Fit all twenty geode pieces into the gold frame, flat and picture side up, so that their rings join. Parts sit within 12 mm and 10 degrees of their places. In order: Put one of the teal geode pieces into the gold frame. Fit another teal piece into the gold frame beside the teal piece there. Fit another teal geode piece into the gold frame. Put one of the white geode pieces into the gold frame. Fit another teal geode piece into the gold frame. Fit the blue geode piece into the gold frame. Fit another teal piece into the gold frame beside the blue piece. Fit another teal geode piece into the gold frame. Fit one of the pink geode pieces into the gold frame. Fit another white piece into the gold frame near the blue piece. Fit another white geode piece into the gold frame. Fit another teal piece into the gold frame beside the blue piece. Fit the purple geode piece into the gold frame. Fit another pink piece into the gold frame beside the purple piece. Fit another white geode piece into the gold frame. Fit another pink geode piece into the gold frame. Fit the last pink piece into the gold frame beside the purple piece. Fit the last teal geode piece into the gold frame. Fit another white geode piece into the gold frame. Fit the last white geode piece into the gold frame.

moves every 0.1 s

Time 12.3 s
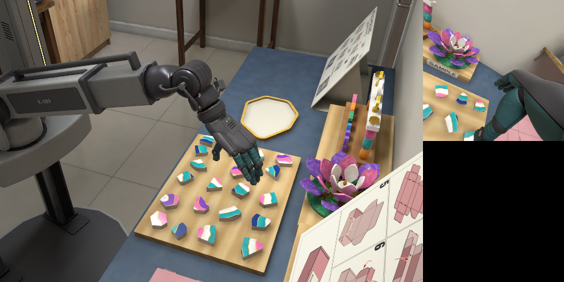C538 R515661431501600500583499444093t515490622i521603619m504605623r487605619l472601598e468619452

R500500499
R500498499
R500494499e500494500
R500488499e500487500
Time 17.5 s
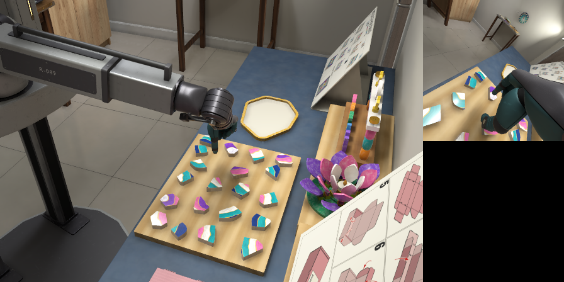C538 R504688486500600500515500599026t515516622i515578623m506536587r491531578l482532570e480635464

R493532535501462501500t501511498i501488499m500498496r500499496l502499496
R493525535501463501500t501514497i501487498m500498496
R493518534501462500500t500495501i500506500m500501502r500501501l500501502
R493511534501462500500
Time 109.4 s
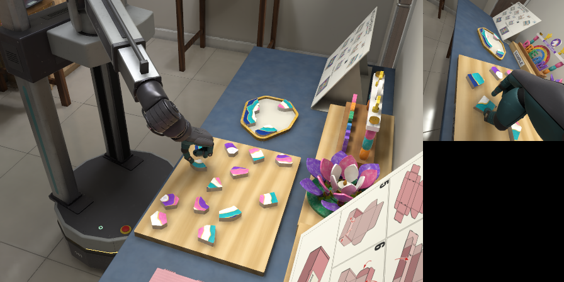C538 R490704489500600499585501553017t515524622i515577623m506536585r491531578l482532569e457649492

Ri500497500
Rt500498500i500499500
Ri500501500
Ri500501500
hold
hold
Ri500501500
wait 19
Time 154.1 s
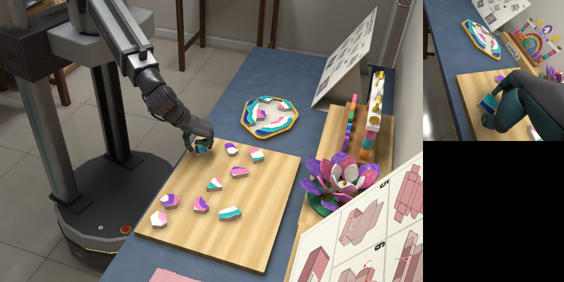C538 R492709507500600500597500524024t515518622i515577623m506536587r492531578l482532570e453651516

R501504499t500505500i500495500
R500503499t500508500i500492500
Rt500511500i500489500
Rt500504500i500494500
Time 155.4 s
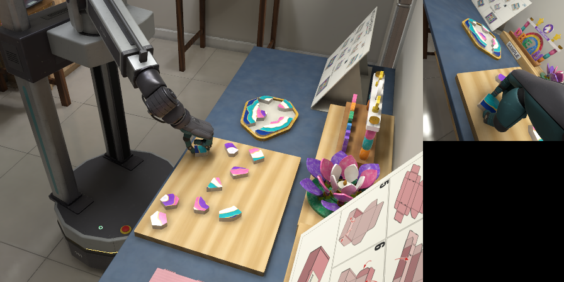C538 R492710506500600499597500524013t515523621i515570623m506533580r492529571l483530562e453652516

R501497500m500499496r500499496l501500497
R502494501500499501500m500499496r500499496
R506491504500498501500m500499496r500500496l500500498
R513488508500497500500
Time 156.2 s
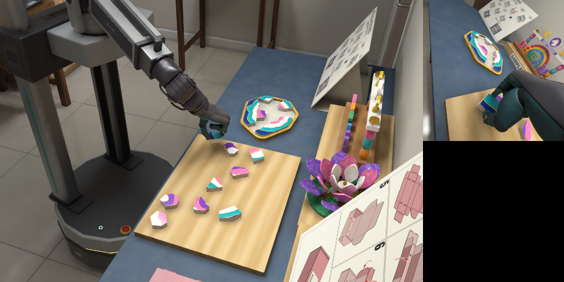C538 R504703515499600500594501534013t515523622i515570623m507532572r492528565l483531557e467646522

R551499537500488499500
R551502537501488499500
R549505536501488499500
R546508534501489499500
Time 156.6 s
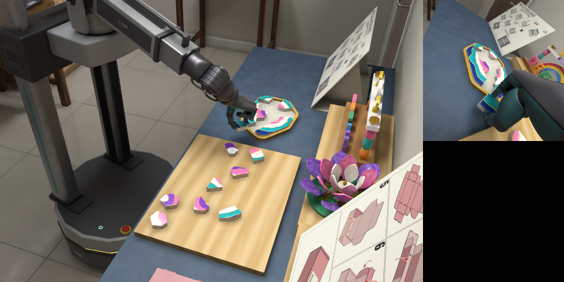C538 R527703533499600499585501552013t515523622i515570623m507533570r492529564l483531557e487647530

R536509526500491499500
R526509518500494499500
R514508510501497499500
R506506503501499499500
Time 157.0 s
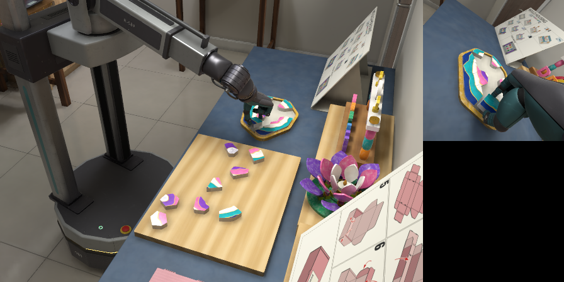C538 R538707542500600499580501560013t515523622i515570623m507533570r492529564l483531557e498650535

R501503500
hold
hold
hold
R500502499501499499500
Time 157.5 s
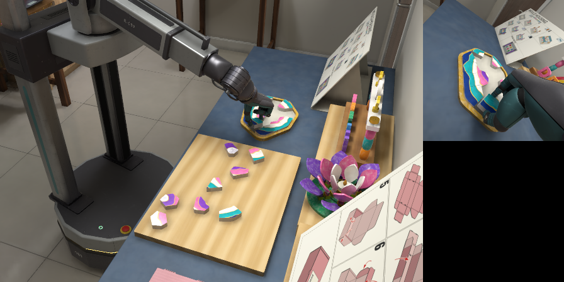C538 R539707542501600500580500560013t515523622i515570623m507533570r492529564l483531557e499651535

R500504500
R500504500501499499500
R501504499
R501505499
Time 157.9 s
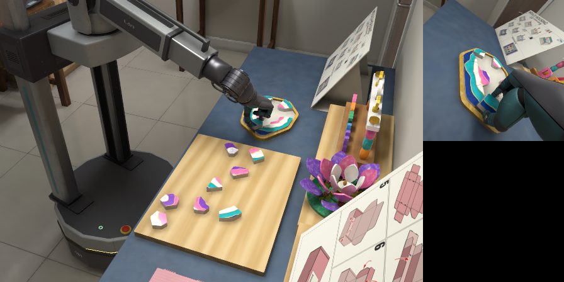C538 R539709542502600501579498561013t515523622i515570623m507533570r492529564l483531557e498653534

R500505499500500501500
R500505500498500503500
R501504500496500505500
R502503500496500506500
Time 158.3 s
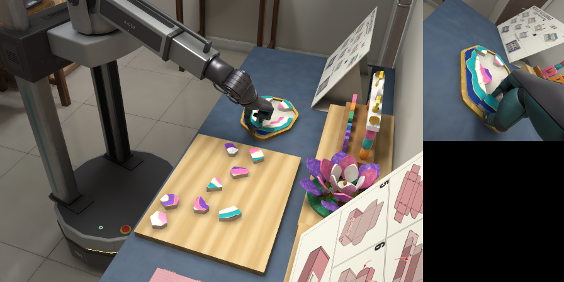C538 R539711542498600498579503561013t515523622i515570623m507533570r492529564l483531557e500654536

R502502500496500505500
hold
R500500499499500501500
R500500499
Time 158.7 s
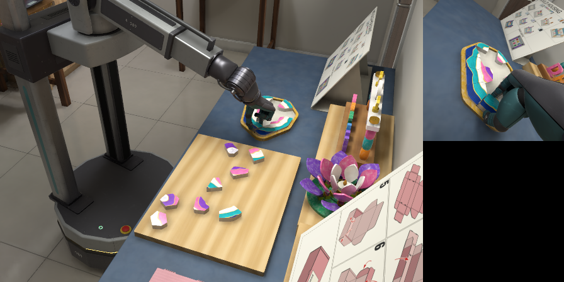C538 R539712542493600495579509561013t515523622i515570623m507533570r492529564l483531557e502653537

hold
Rt501510498i502490498
R500501499t500503500i500496500r500500499
Rt500499500i500501500r500499500
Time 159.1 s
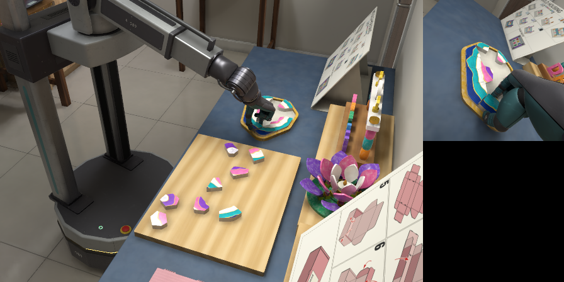C538 R539712542493600494579509561014t515522622i515570623m507533570r492529564l483531557e503653537

Rr499500500
Ri500501500r500500499
Rt500499500r500501500
Rt500497500i500503500
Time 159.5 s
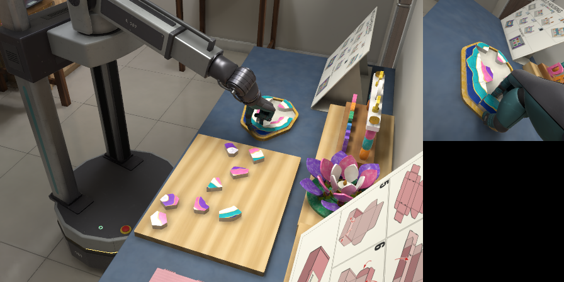C538 R539712542493600494579509561017t515521622i515572623m507533570r492529565l483531557e503653537

Rt500494500i500508500m500500504r500500503l500500503
Ri500507500m500501507r499501507l500500505
Rt500497500i500504500m500502512l499501510
Rt501500500l499501506
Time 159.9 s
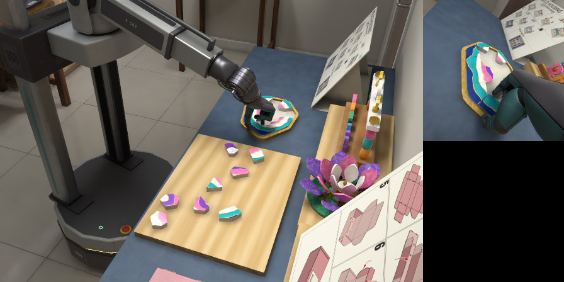C538 R539712542493600494579509561026t515516622i515579623m507534579r492530572l482531564e503653537

Ri500499500m500502506r500501503l500500503
Rt500501500m500501503r500501503l500501502
Rm500501503r500501503l500501502
Rm499501503r500501503l500501502
Rm499501503r500500503l500501505
hold
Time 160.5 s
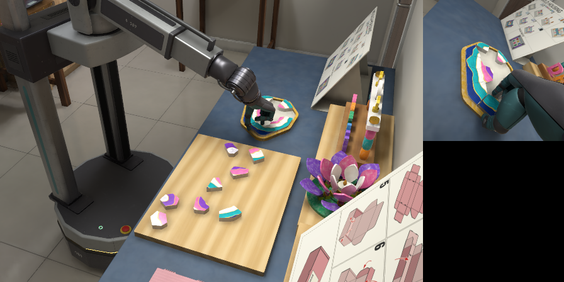C538 R539712542493600494579509561025t515517622i515578623m506536585r492531577l482532568e503653537

hold
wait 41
R500498500
R500494499t500497500i500503500
R497489495500502500500
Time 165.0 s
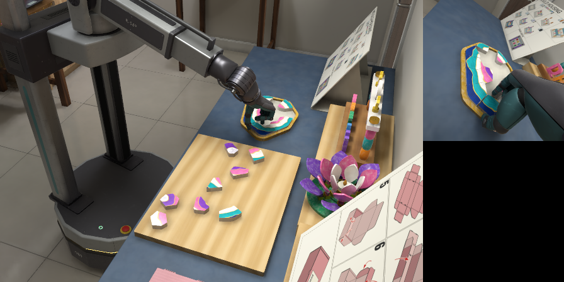C538 R539711542493600494579509561025t515517622i515578623m506536586r492531578l482533571e503652537

R493486490500506500500t500498500
R485484479500513499500
R476484467499521498500
R468487457499527497500
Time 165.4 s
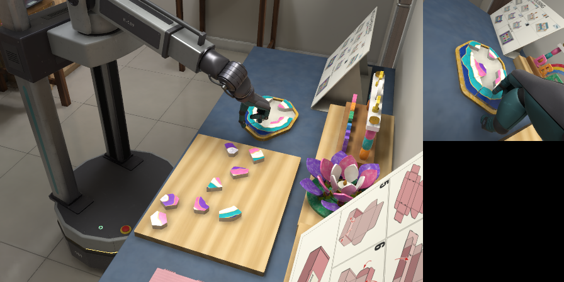C538 R533705534494600495588508546029t515514622i515581623m506536586r492531578l482533571e494647534

R464491451499531497500
R462495448498534498500
R461498447498535498500
R461500447498534498500
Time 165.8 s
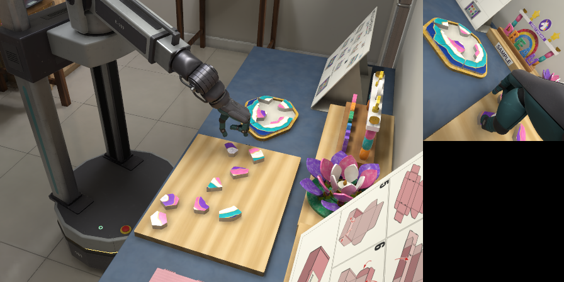C538 R518702513496600497600504501029t515514622i515581623m506536586r492531578l482533571e475645528

R461501446499534498500
R461501446499534499500
R461501446499534499500
R461501446498535499500
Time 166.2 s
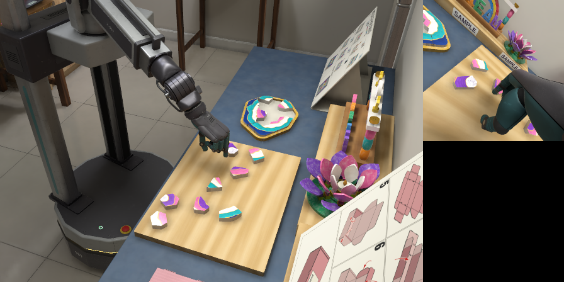C538 R502702492498600498589501454029t515514622i515581623m506536586r492531578l482533571e462645521

R461501447498535499500
R461501447499534499500
R461501447499534499500
R462501447499534499500
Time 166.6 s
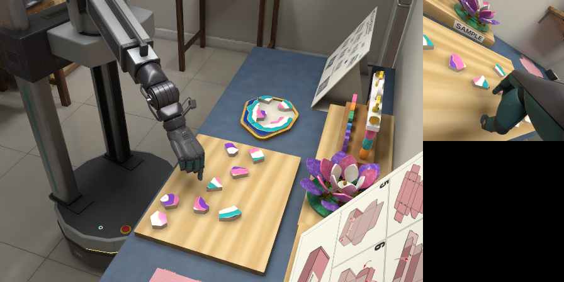C538 R485702470500600499556499417029t515514622i515581623m506536586r492531578l482533571e454646511

R466501451499531499500
R472503460500526500500
R480505471500519500500
R489505484499511501500
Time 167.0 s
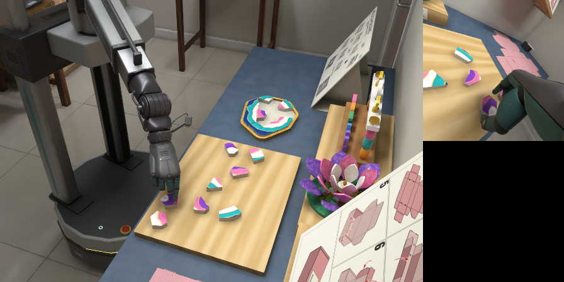C538 R473703453501600499522499403029t515514622i515581623m506536586r492531578l482533571e452648501

R496505493
R499503498
R500501499500500500500
hold
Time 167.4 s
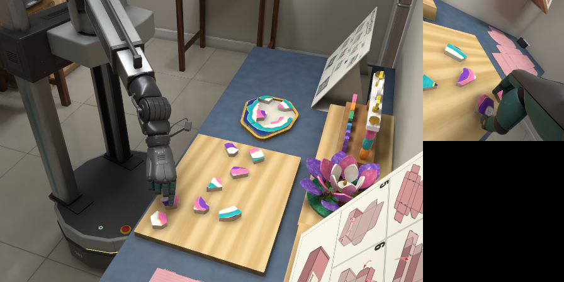C538 R472704452501600499519499402029t515514622i515581623m506536586r492531578l482533571e452649500

hold
R501504500
R501507500
R501509499
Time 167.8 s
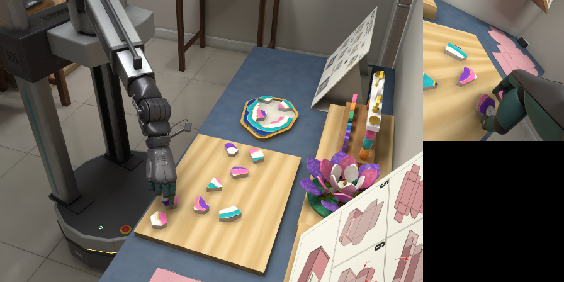C538 R472706452501600499519499402029t515514622i515581623m506536586r492531578l482533571e452650500

R500510499
R500509500
R500507500t500501500i500502500
R501504500t500505500i500499500
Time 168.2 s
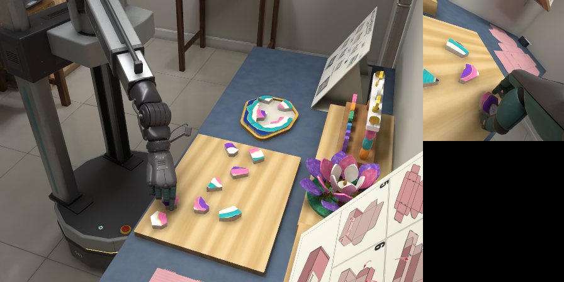C538 R472709452501600499519499402029t515514622i515581623m506536586r492531578l482533571e452653500

R501502499t500508500i500495500
Rt500510500i500492500
Ri500492500
Rt500495500i500503500
